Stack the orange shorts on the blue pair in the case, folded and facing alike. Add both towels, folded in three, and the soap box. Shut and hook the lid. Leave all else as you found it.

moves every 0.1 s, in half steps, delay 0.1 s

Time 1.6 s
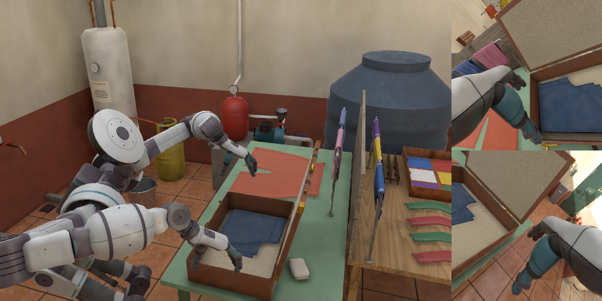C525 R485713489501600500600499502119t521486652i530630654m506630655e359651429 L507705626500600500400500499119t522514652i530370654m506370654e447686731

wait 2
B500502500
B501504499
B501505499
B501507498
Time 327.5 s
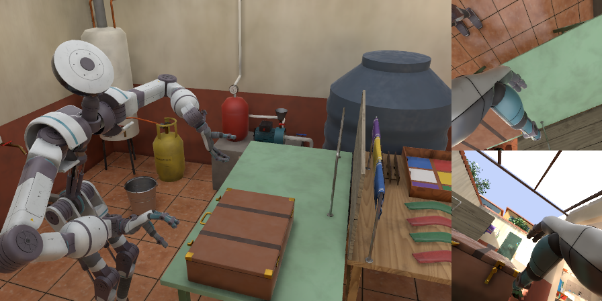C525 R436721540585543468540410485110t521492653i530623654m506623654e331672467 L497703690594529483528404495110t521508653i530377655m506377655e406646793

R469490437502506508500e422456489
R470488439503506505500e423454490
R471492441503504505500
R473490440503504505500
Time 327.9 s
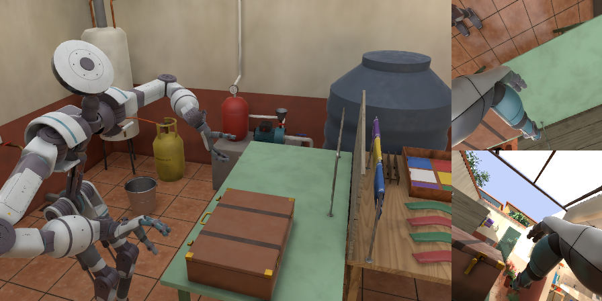C525 R431720529581548466544412482110t521492653i530623654m506623654e318665465 L497703690594529483529404495110t521508653i530377655m506377655e406646793

R473494440503504505500
R475492443503502505500
R477492451502502504500
R482494462502502504500
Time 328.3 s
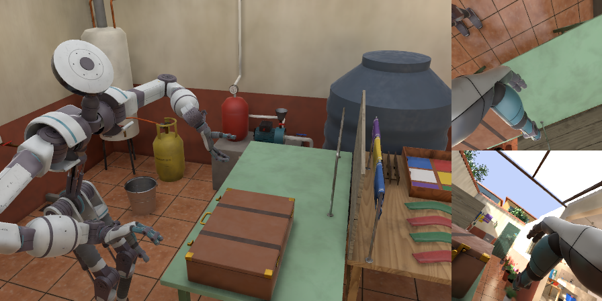C525 R425718516579551466547414479110t521492653i530623654m506623654e302657466 L497703690594529483528404495110t521508653i530377655m506377655e406646793

R488496472
R494498485
hold
hold
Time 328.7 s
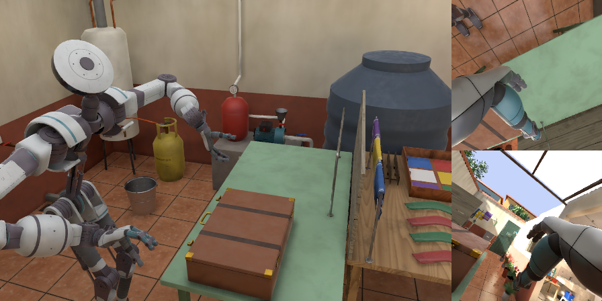C525 R422717510578553465548415478110t521492653i530623654m506623654e294653467 L497703690594529483528404495110t521508653i530377655m506377655e406646793

hold
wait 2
R502502499
hold
hold
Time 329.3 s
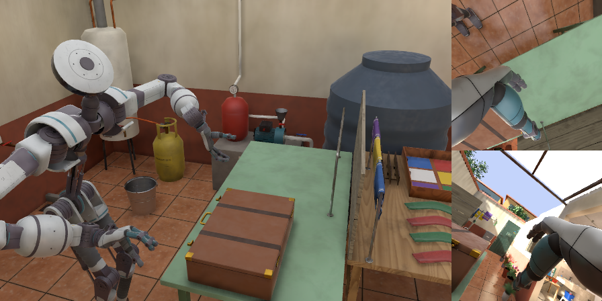C525 R422718510578553465548415478110t521492653i530623654m506623654e295653467 L497703690594529483529404495110t521508653i530377655m506377655e406646793

hold
hold
hold
hold
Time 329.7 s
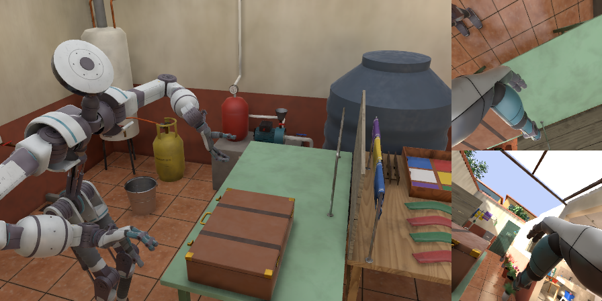C525 R422718510578553465548415478110t521492653i530623654m506623654e295653467 L497703690594529483528404495110t521508653i530377655m506377655e406646793

hold
hold
hold
hold
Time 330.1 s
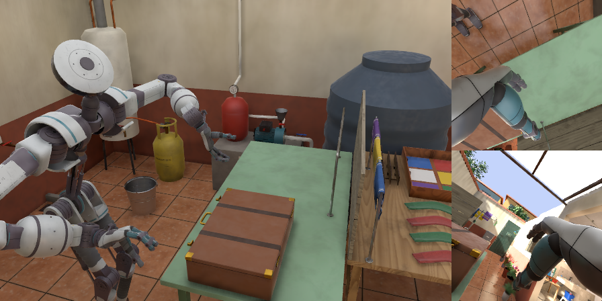C525 R422718510578553465548415478110t521492653i530623654m506623654e295653467 L497703690594529483529404495110t521508653i530377655m506377655e406646793

done
